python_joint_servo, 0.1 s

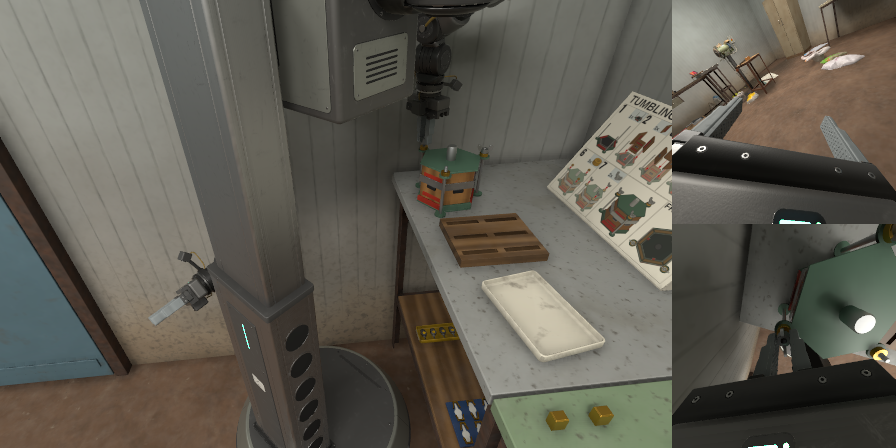R joints 91 -7 -121 85 -59 4 12, 478 11 1002, 0 0 -100, -17 -99 0, 17. L joints -4 -4 138 17 57 40 -160, -284 220 747, -99 -1 -14, 8 77 -63, 110. Torso joints 931. Base. Camera -399 -533 1422, 57 59 -57, 70 -71 -5
right.servo_j([1.582, -0.116, -2.111, 1.475, -1.032, 0.063, 0.204])
right.gripper.move(0.017)
left.servo_j([-0.070, -0.066, 2.415, 0.294, 1.001, 0.696, -2.800])
left.gripper.move(0.110)
torso.move(0.931)
base.move(0.000, 0.000, 0.000)

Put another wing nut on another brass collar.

right.servo_j([1.577, -0.118, -2.114, 1.468, -1.030, 0.063, 0.200])
right.gripper.move(0.000)
left.servo_j([-0.070, -0.066, 2.414, 0.294, 1.002, 0.696, -2.800])
